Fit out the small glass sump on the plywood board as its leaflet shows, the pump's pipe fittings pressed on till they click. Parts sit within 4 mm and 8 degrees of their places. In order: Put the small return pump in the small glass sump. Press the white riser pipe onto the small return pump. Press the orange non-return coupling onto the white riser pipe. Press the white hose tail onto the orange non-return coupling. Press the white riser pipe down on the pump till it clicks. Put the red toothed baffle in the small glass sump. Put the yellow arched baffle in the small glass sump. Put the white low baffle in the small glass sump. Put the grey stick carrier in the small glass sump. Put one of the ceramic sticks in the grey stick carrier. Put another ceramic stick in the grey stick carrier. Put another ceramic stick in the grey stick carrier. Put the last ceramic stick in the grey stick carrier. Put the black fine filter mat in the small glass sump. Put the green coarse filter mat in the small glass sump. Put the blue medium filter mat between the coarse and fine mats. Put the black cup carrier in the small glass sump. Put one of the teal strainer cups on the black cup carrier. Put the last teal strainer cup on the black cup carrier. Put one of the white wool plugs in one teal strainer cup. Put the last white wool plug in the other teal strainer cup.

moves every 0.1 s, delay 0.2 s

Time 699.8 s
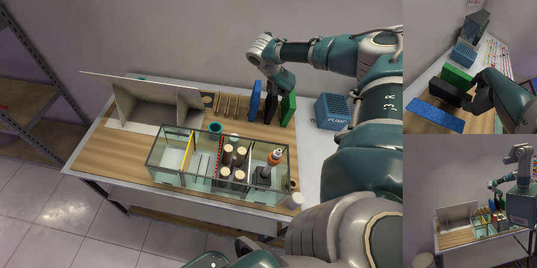C555 R575635394504598518598500479024t515520624i515573625m506543574r490540566l479539559e582553324 E472554

R499500498
hold
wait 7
R502502504
R504504509
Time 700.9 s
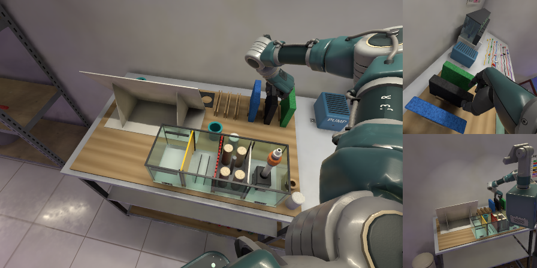C554 R574636394504598518598500479024t515520624i515573625m506543574r490540566l479539559e582553324 E472554

R505508515
R506510518
R505511515
R503510509
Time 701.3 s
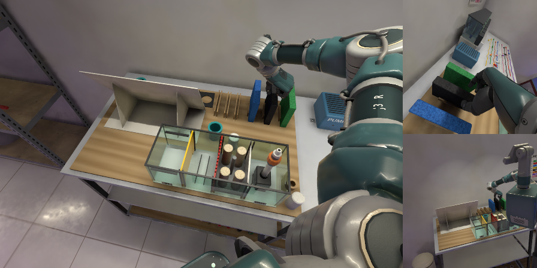C554 R576639399504598517598500479024t515520624i515573625m506543574r490540566l479539559e577556327 E472554

R501507504
R500504502
R500502500
R500500499
